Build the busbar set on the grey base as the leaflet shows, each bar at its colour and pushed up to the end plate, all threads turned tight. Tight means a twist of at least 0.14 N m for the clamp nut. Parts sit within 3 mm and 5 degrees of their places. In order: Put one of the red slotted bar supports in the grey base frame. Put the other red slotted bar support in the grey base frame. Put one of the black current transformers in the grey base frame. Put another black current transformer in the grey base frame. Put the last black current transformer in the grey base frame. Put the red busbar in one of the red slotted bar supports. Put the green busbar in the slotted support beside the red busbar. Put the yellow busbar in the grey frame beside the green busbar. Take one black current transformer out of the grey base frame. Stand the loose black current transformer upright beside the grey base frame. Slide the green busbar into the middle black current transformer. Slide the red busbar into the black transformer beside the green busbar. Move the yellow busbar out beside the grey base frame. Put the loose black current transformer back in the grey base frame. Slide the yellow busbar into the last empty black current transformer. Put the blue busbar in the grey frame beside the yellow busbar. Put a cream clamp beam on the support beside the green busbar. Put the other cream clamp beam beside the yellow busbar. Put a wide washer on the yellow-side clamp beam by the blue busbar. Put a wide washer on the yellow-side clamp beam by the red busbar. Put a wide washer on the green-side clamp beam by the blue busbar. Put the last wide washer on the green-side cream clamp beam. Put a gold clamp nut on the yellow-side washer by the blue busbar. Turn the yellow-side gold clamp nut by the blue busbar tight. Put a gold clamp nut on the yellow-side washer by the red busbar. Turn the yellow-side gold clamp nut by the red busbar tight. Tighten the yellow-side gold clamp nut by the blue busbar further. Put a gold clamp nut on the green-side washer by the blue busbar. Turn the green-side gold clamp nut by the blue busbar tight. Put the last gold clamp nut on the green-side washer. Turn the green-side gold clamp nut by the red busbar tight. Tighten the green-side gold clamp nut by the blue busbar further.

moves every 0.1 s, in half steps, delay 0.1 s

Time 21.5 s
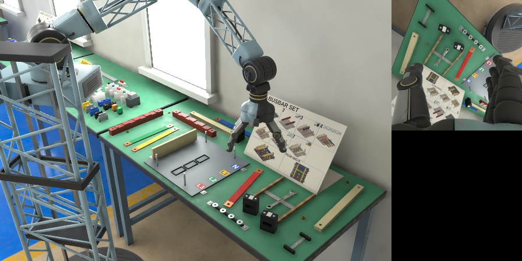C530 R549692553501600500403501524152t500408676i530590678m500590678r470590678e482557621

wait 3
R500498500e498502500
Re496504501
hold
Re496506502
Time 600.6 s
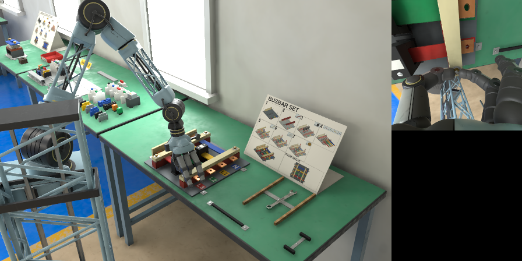C530 R481752595511598482550479416006t500484658i530594676m500514662r470601674e403594626

hold
R500504500498538500500
R500504500498570500500
R500504502498552500500
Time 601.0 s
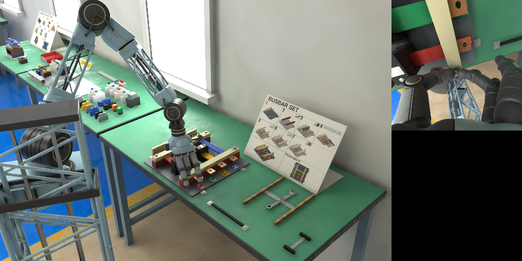C530 R481752595507598480533479408005t500484658i530594676m500513661r470601674e402596629

R500504500500520500500
hold
hold
R500506500500540500500
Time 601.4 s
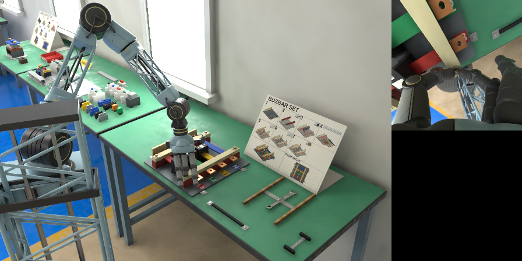C530 R481751595504598479519479404006t500484658i530594676m500514662r470601674e401601635

R500506500500572500500
R500506502498554502500
R498506502500520502500
hold
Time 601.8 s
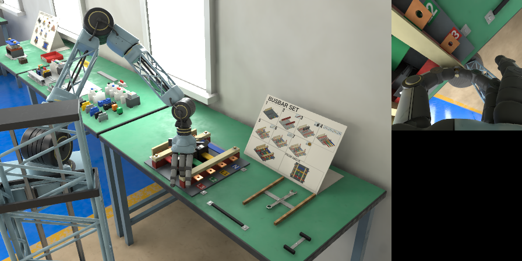C530 R481752595497598479485479403007t500484658i530594676m500514662r470601674e402607641

hold
R498506500500540500500
R500506500500572500500
R500506500498554500500
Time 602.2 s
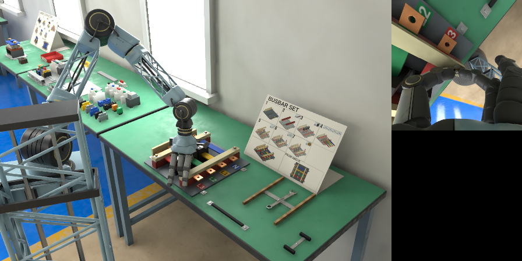C530 R481752595492598481460479411006t500484658i530594676m500514662r470601674e404611644

R500506500500520502500
hold
hold
R498504500500496500500t500510495m500480487r500505497
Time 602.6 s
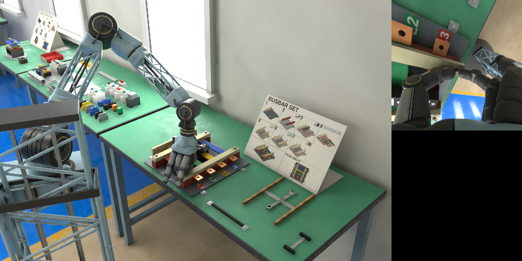C530 R481752595490598482452479415006t500484658i530594676m500514661r470601674e405613645

R498502500500494500500t500503498m500493496r500502499
Rt500499500m500500501r500501500
Rm500501500r500499500
Rt500499500
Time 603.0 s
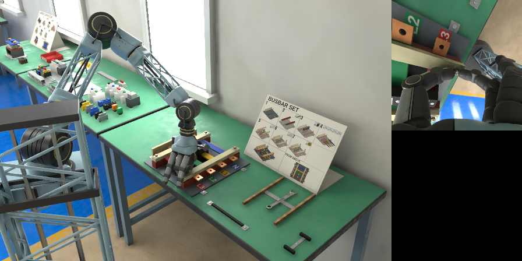C530 R481752595490598482454479414007t500484658i530594676m500514662r470601674e404612645

Rt500498500m500502500r500498502
Rt500496500i500506498m500505500r500501500
Rt500497500m500506500
Ri500511494m500503499r500510494
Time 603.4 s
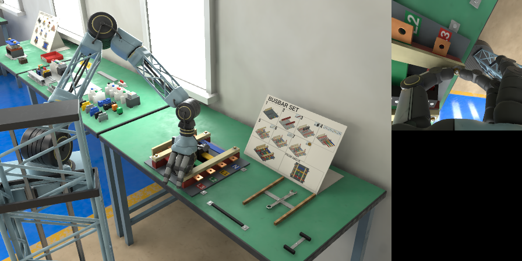C530 R481752595490598482454479414014t500481658i530599674m500518661r470602674e404613645

hold
R500500500500508500500m500499500
R500498500500500500500
R498498500500456500500i500507496m500499500r500506496
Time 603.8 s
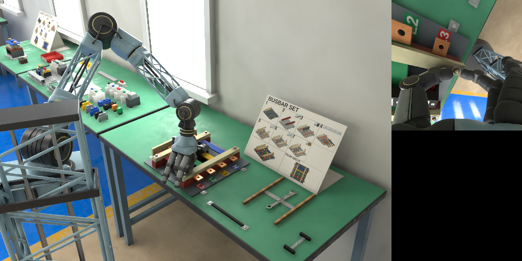C530 R481752595490598482453479414015t500480658i530606670m500518661r470610669e405613645

R496500501500414500500i500508495r500507495
R496500501500398500500t500501500i500512492r500510492
R498500500500396500500i500509493m500499499r500509492
R498498500500398500500i500508494
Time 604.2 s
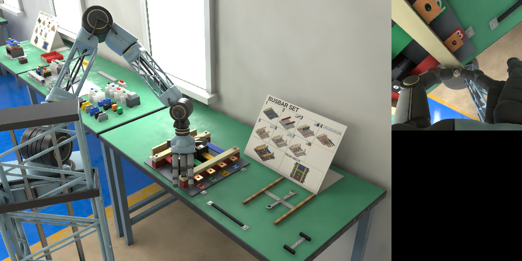C530 R481752595502598479510479403014t500480658i530616663m500518661r470618663e402605639

R498498500502402500500i500505496r500504496
R498498500502412500500i500504497r500503497
R498498498502420500500i500503498
R498500498500426500500r500502499
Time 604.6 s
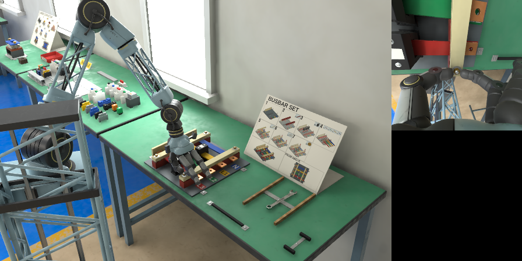C530 R481752595514598485571479432013t500481658i530623658m500517660r470623658e404591621

R500500498502434500500
R500500500502440500500
R500498498502442500500e521478433
R498498498502442500500e519484441
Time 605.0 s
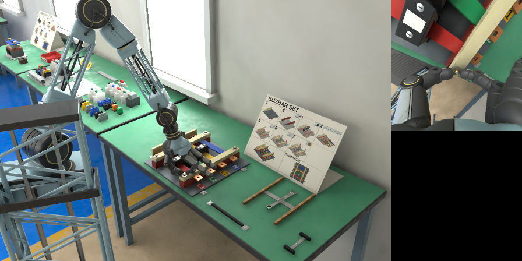C530 R481752595520598494594479474013t500481658i530625657m500517660r470625657e409584604

R500498498502444500500
R500498498500444500500e522488439
R500500498500442502500e521492445
R498500500502442502500e523494445
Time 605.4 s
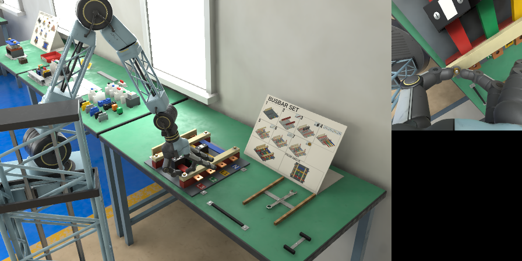C530 R481752595521598503596479516013t500481658i530625657m500517660r470625657e413581592

R502500498502442500500e521496447
R500500498502442500500m500499500
R500500500500442502500t500504500m500496500
R502498498500440502500t500505500m500495500e522502451
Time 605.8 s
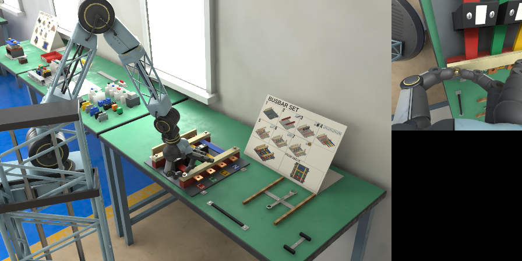C530 R481752595517598512577479560011t500482658i530625657m500516660r470625657e419580578

R502500500502440500500m500495500
R500500500502448500500t500499500m500495500
R502500498502464500500t500501499m500498499
R500500500500492502500t500506496i500497502m500489493r500497502
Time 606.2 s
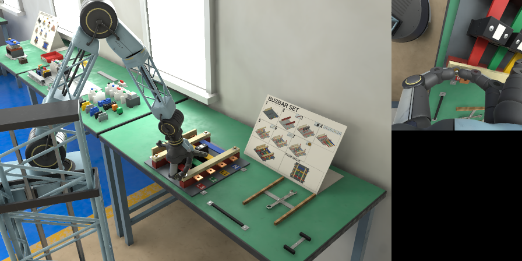C530 R481752595512598517552479583006t500483658i530625657m500513661r470625657e422581571

R500500500500532500500t500512492i500494505m500482487r500494505
R498500502500558500500t500514491i500493506m500477484r500491508
R498500502500566500500i500492506r500493506
R498500500500564500500t500515492i500492506m500476484r500494504
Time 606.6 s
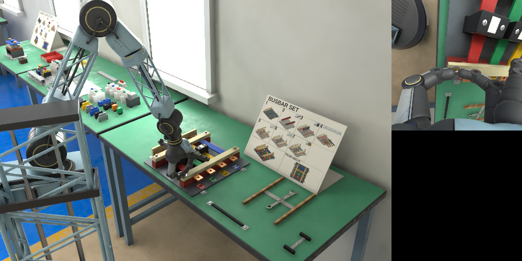C530 R481752595515598514571479568006t500484658i530619662m500513661r470615665e421580573

R498500502500564500500i500492506r500495504e478500551
R500500502498562500500i500492505m500475482r500497502e479502553
R500502500498562500500i500492505
R500502502500562498500e478508561
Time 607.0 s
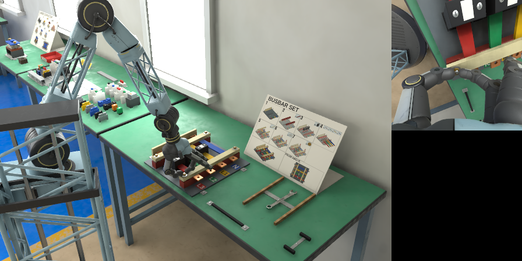C530 R481751595519598506594480529006t500484658i530608670m500514662r470608670e416580584

R500502502500560498500i500493504r500498501e478510561
R500502500498560500500e478512563
R500502502498560500500r500497501e478514565
R500500502498552500500t500513492i500497501r500497502e481514555
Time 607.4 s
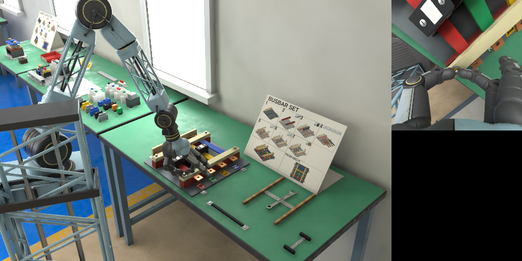C530 R481752595520598497597480485005t500485658i530601674m500513661r470606671e411582596

R500500500498528498500r500496502
Ri500498501r500495502
R500502500500502500500i500496501m500474481r500497501
Rr500496502
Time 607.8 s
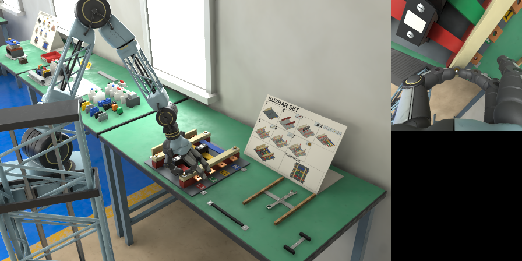C530 R481751595520598493593479469006t500485658i530598675m500514662r470600674e409584604

Rr500495502
R500502500500510500500
R500502500500534500500
R500502500500556500500
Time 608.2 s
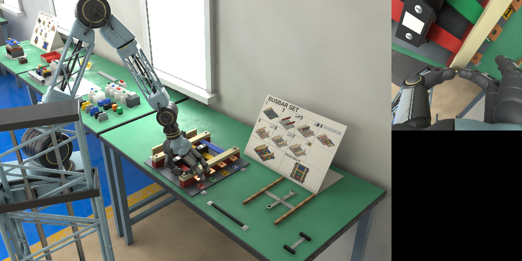C530 R481751595518598491589480459006t500484658i530594676m500514662r470595676e408585607

R500502502500554498500
R500502500498530498500
hold
R500502500500502500500
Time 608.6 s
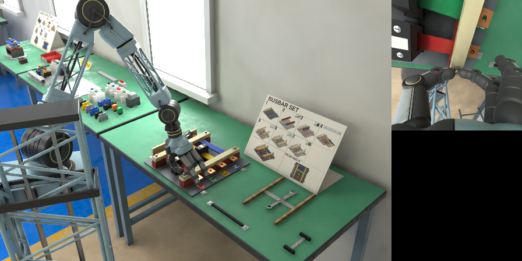C530 R481751595516598487576479439006t500484658i530594676m500514662r470595676e405588616

hold
hold
R500504500500540500500
R500504500500572500500
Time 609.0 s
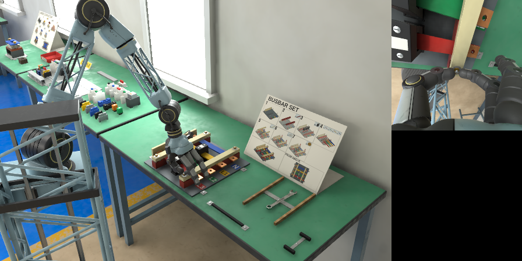C530 R481751595515598486569480430006t500484658i530594676m500514662r470595676e404590619

R500504502498554500500
hold
R498504500500504500500
hold
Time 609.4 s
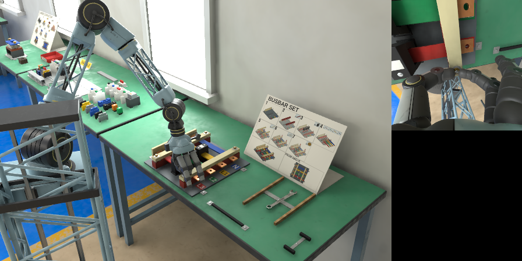C530 R481751595510598482550479416006t500485658i530594676m500514662r470595676e402595627

R498504500500506500500
R500504500500538500500
R500504500500566500500t500513493m500474480r500499500
R500504502498550500500
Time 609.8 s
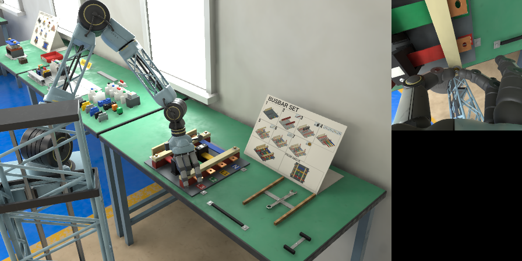C530 R481752595507598481533480408005t500485658i530594676m500513661r470595676e402597630

R500504500500520500500
hold
hold
R500506500498540500500
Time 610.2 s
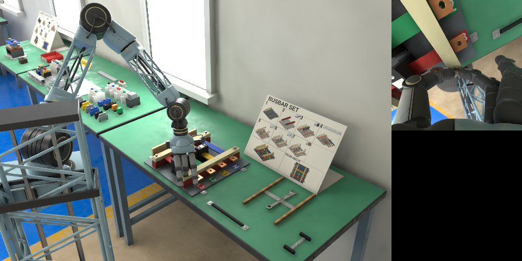C530 R481752595504598480519480404006t500484658i530594676m500514662r470594676e402601635

R500506500498572500500
R500506500498554500500
R500506500500522500500
hold
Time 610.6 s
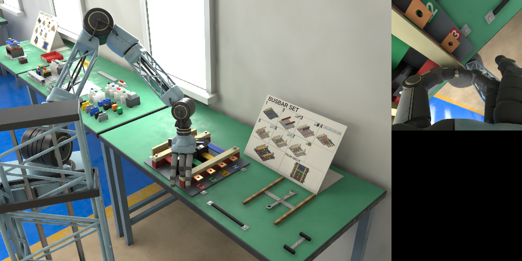C530 R481752595497598479485479403007t500484658i530594676m500514662r470594676e402608642

hold
R500506500500538500500
R500506500500570500500
R500506500500554502500
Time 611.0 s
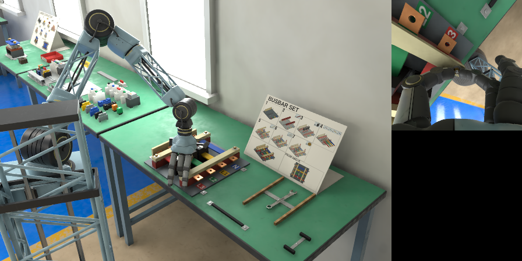C530 R481752595494598480467479408007t500484659i530594676m500514661r470594676e402610643

R500504500500522502500
hold
hold
R500502500500496500500t500510495m500479486
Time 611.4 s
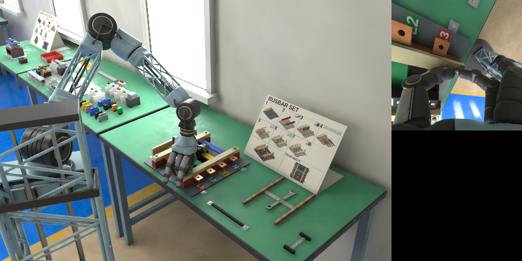C530 R481752595490598482452479415006t500484659i530594676m500514661r470594676e404614646

R500502500500494500500t500504498m500492496
Rt500499500m500501500
R500498500500496500500
R502486504500492500500t500498500
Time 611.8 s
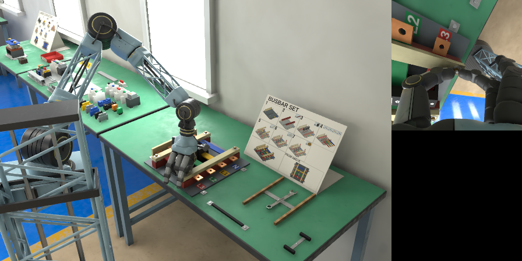C530 R481752595490598482454479414007t500484658i530594676m500514661r470594676e404613646

R507472507500482500500m500502500
R514478514500464500500t500497500i500509496m500504500r500509496
R521492519500448500500i500519490m500503499r500519490
R527498525500440500500i500517490
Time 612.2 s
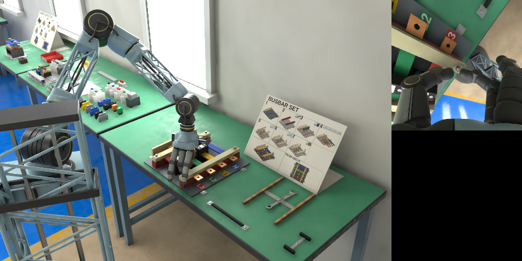C530 R483748597494598480472479406012t500481659i530599674m500517661r470599674e402610644

R528498527500434500500t500500499i500516489m500500499r500516489
R528496527500432500500i500512491r500513490
R527498525500434500500i500511492r500510492
R530498526502434500500i500506496r500506495
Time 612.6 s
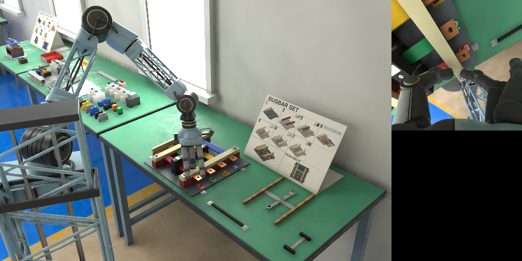C530 R490747603505598479526479406013t500481658i530621660m500517660r470621660e402604637

R528498527502434500500i500503497r500504497
R527496525502434498500i500501499
R527498525502434498500
R527498523502434500500
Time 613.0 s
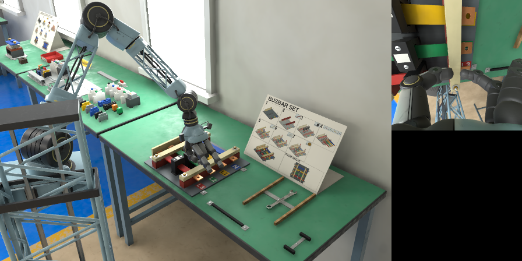C530 R496747608513598484564479426013t500481658i530622660m500517660r470625657e404599631

R529498524502434500500i500505496
R529496524500434500500
R529496524500434500500i500502498
R529498524502434500500
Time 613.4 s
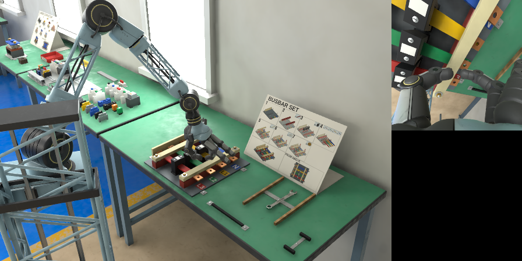C530 R503746614519598492592479466013t500481658i530625657m500517660r470625657e410594620

R529498522502434500500
R529496522502432500500
R529496524502432500500
R531498524502434502500
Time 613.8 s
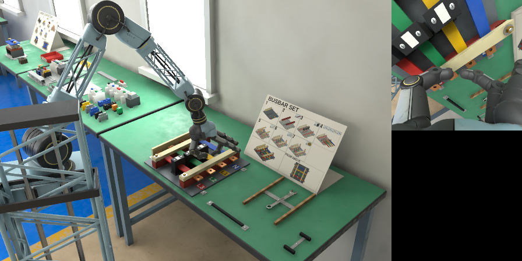C530 R509746619521598502597479515013t500481658i530625657m500517660r470625657e419591608

R531498524502434502500
R531498524502434502500
R529498522502434500500
R529500524502434500500
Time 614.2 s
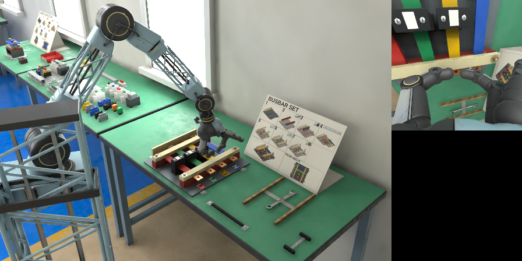C530 R517745625516598512574480564013t500481658i530625657m500517660r470625657e431592593

R531498524502434502500
R531498524502434502500
R531498524502434502500
R532498526502434500500
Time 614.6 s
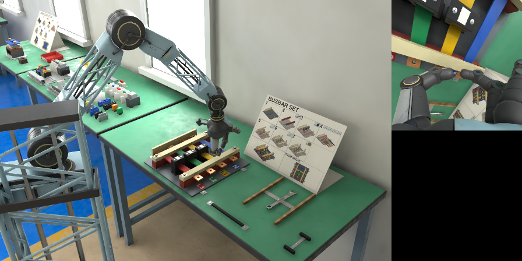C530 R522745630509598518540480590013t500481658i530625657m500517660r470625657e439596586

R532498526502434500500
R532498526502434502500
R533498524502434502500
R533500524502434500500
